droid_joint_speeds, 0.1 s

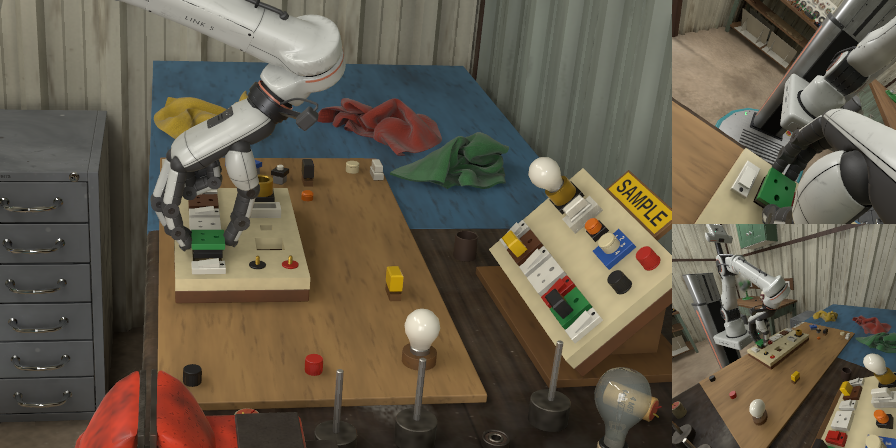R joints 20 26 86 -53 134 125, 473 -186 88, -1 0 -100, -97 25 1, 41, tips 21 35 176, 34 97 178, 9 97 177, -15 61 79, -31 60 73. Torso joints 329. Base. Camera 56 -1556 755, 37 83 -41, 92 -38 6

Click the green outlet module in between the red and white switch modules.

[0.00, 0.04, 0.00, 0.03, -0.03, 0.01, 0.81, 0.000, 0.000, 0.000, 0.000, 0.000, 0.000, 0.000, 0.000, 0.000, 0.000, 0.000, 0.000, 0.000, 0.000, 0.000, 0.000, 0.000, 0.000, 0.00]
